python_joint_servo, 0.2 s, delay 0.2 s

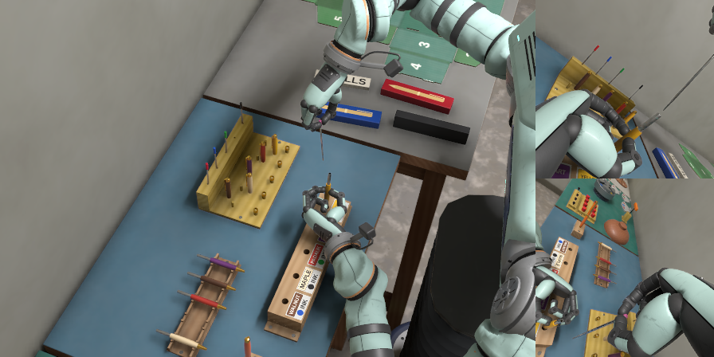R joints 87 57 -42 120 115 -96 60, 440 -56 1087, -1 1 -100, 61 79 0, 0, tips 15 31 90, 16 44 92, 5 37 54. L joints 31 40 -49 127 5 -25 142, 411 -36 946, -4 -100 0, -100 4 7, 0, tips 14 -30 90, 16 -47 91, 6 -37 54. Torso joints 205. Base. Camera 319 777 1999, 15 -60 -78, -97 -24 0
right.servo_j([1.526, 0.987, -0.737, 2.091, 2.007, -1.678, 1.047])
right.gripper.move(0.000)
right.move_thumb(0.015, 0.031, 0.090)
right.move_index(0.016, 0.044, 0.092)
right.move_middle(0.005, 0.037, 0.054)
left.servo_j([0.549, 0.704, -0.853, 2.211, 0.090, -0.438, 2.485])
left.gripper.move(0.000)
left.move_thumb(0.014, -0.030, 0.090)
left.move_index(0.016, -0.047, 0.091)
left.move_middle(0.006, -0.037, 0.054)
torso.move(0.205)
base.move(0.000, 0.000, 0.000)

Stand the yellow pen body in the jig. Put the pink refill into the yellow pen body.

right.move_thumb(0.016, 0.035, 0.088)
right.move_index(0.016, 0.041, 0.090)
right.move_middle(0.005, 0.038, 0.055)
left.servo_j([0.544, 0.702, -0.857, 2.203, 0.081, -0.423, 2.476])
left.move_thumb(0.015, -0.033, 0.088)
left.move_index(0.016, -0.045, 0.090)
